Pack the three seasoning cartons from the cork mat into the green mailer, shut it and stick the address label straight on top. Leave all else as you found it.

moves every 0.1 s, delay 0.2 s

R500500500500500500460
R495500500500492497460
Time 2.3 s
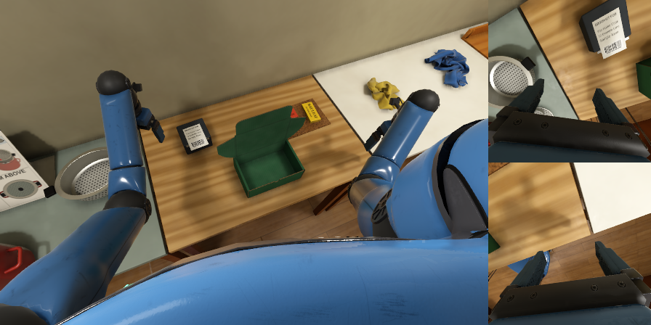C562 R629684367501600501598499519094e581637302 L421667364500600501598500479094e437631289

R486501501499481492460
R480502501499474489460
R477502501499471489460
R477502502499470490460
R476502502499470491500
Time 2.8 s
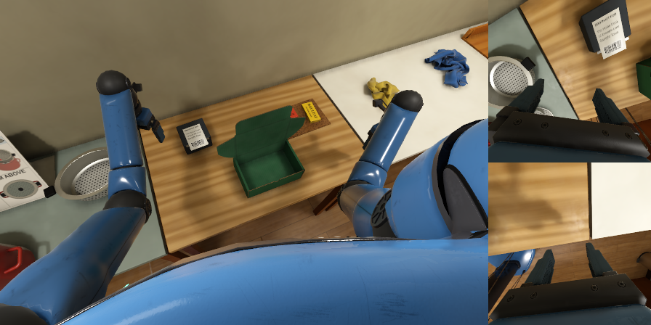C562 R623685367512599502587488547055e575640300 L421667364500600501598500479094e437631289

R476503503500470492500
R475503503500470493500
R473503503501470494500
R472502503501470494500
R472502503502470494500
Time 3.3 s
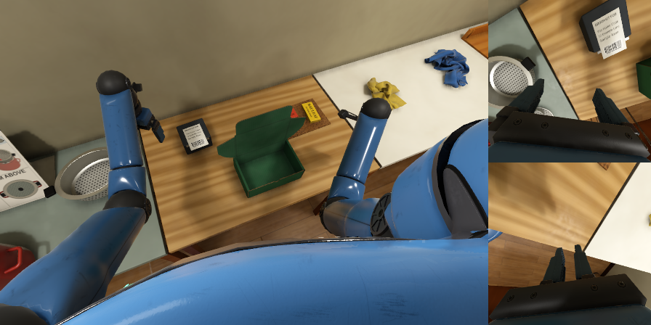C562 R609686368524596512544478587021e564646290 L421667365500600501598500479094e437631289

R472503504503469494500
R472503504503469494500
R472503503503470494500
R472503503503470494500
R473504503504470494500
